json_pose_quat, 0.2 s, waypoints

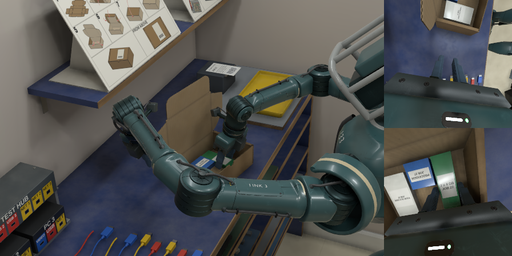R 519 11 837, 27 2 -96, 3 -100 -1, 47. L 532 299 981, 1 -34 -94, -100 -2 0, 21. Base. Camera -375 1181 1851, 56 -64 -52, -77 -64 -4
{"right": {"position": [0.519, 0.011, 0.837], "rotation": [0.005, -0.991, -0.017, -0.135], "gripper": 0.047}, "left": {"position": [0.532, 0.299, 0.981], "rotation": [0.123, 0.704, -0.688, 0.124], "gripper": 0.021}, "base": [0.000, 0.000, 0.000]}

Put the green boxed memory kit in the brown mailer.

{"right": {"position": [0.517, 0.010, 0.853], "rotation": [0.005, -0.991, -0.016, -0.136], "gripper": 0.056}, "left": {"position": [0.533, 0.298, 0.984], "rotation": [0.150, 0.699, -0.683, 0.150]}}
